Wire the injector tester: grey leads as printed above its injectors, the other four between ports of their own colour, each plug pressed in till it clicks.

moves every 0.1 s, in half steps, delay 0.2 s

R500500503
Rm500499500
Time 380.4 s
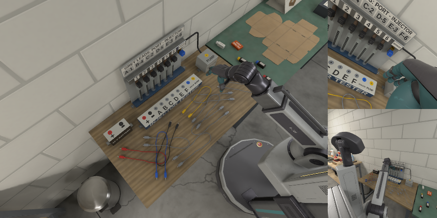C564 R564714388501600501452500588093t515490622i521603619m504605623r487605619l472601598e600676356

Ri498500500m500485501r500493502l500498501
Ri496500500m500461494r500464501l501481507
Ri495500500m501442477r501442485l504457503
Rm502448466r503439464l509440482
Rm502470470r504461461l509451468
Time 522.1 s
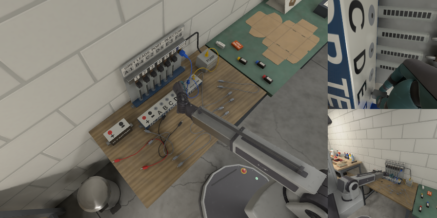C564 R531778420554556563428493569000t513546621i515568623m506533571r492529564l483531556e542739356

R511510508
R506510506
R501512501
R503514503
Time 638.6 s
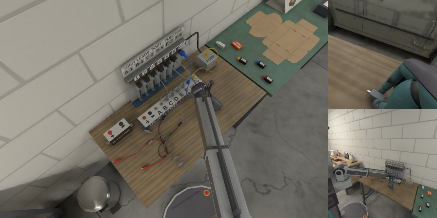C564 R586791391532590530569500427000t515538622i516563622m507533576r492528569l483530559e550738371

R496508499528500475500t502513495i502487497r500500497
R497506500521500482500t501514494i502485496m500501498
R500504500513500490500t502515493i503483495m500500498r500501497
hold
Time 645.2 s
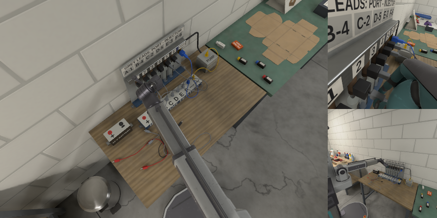C564 R480739403468589533572500569000t516539621i516563622m507532570r492529564l483531556e490694343

R489504508501494501500t506532481r500500499
R487504510m500500499
R486504511
R484504513
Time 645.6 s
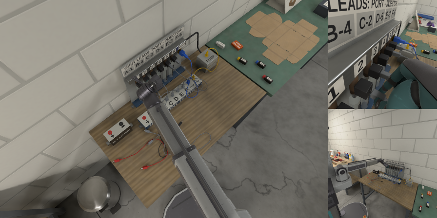C564 R479739404467588533570500571000t515541621i516563622m507532571r492529564l483531557e491695344

R483504511
R486504508
hold
R487504507
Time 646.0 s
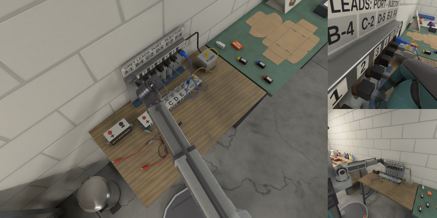C564 R479739405467588533570500571000t514541620i515564622m507532570r492529564l483531557e490695345

hold
hold
R497502503t506525487i505470489
R503500500t503510496i502488497
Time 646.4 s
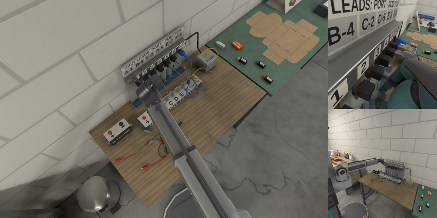C564 R479739405467588533570500571000t514542620i515564622m507532570r492529564l483531557e490695345

R506496500t499500500i500501500r500500501
R504492501t499500500r499500500
R507482501t499500499r500500499
R507472499t500500499i499500500r500500499
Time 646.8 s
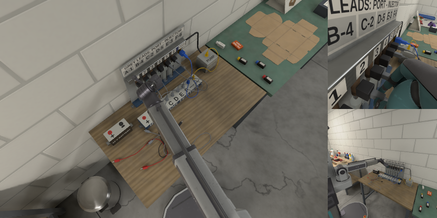C564 R479739404466588533570500572000t515540621i516565623m507532570r492529564l483531557e491694344

R507464496t500499499i500503500
R508458492t500492500i500506500m500500503r500500503l500500502
R516448484t500488501i500505500m500499507l500500508
R523438477m500502511r499501509l500500505
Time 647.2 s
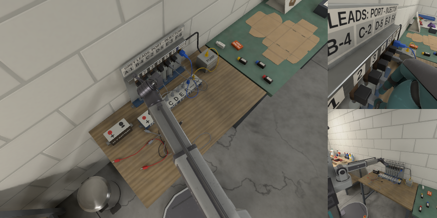C564 R480734404466588533570500572000t514539620i515566623m507532570r492529564l483531557e492690344

R528442469t501494501i499500500m500502507l500501508
R534456460t501497501i500499500m500501504
R534474460i500498500m500501503r500501503l500502504
R530486467r500501503l500501502
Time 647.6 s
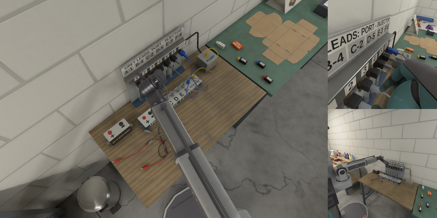C564 R484723400466588533570500572008t514528621i515571623m507533578r492529571l482531562e496680339

R518496482m500501503r500501503l500501502
Rm499502505
Rl500500503
hold
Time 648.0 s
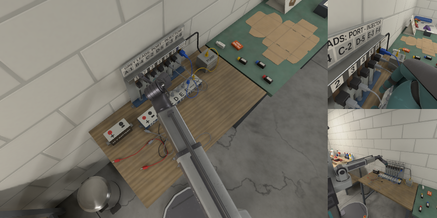C564 R490718392466588533570500572010t515526622i515569623m507534582r491531577l482533567e502677331

Rl500500501 B500501500
Rl500500501 B496507500
B491517500
B485528500
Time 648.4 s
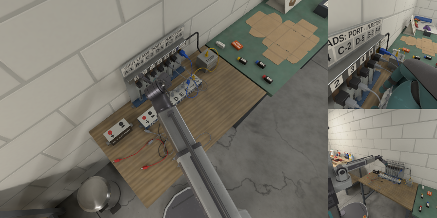C564 R490718392466588533570500572011t515526622i515569623m506536586r491531578l482532570e502677331

B481536500
R497498497 B479538500
B481535500
B485527500
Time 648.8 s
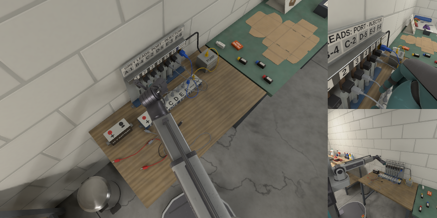C564 R484718382466588533570500572011t515526622i515569623m506536586r491531578l482532570e495677321

B492516500
hold
hold
hold
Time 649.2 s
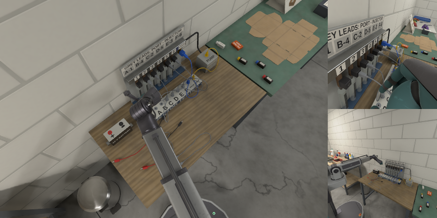C564 R477718370466588533570500572011t515526622i515569623m506536586r491531578l482532570e489677310

hold
hold
hold
hold
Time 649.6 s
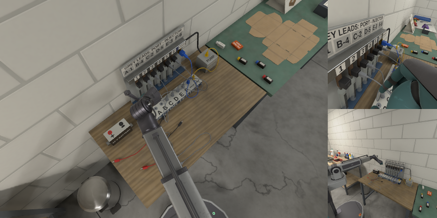C564 R477718371466588533570500572011t515526622i515569623m506536586r491531578l482532570e488677310

R504508496500492500500
R511518489500482503500
R521532479500470503500
R528546469501458504500
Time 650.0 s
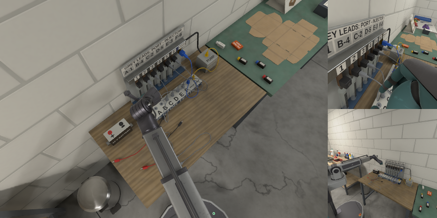C564 R477718371466588533569500572011t515526622i515569623m506536586r491531578l482532570e489677310

R540564455500446506500
R550576442500440508500
R558580434500438508500
R561580431501438507500
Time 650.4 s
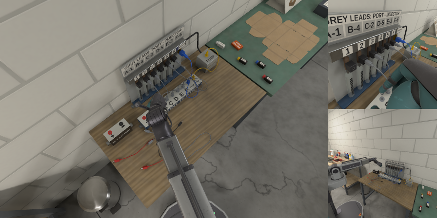C564 R482728363455587521544502590011t515526622i515569623m506536586r491531578l482532570e504686304

R564578428501440507500
R565578426500444506500
R564578425500446506500
R562576426500448506500
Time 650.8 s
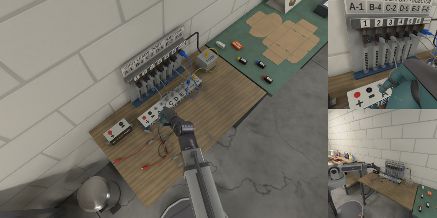C564 R493743350447585502507502600011t515526622i515569623m506536586r491531578l482532570e528701296

R565576424500450506500
R564576425499452504500
R559574429499456504500
R554570438499462501500
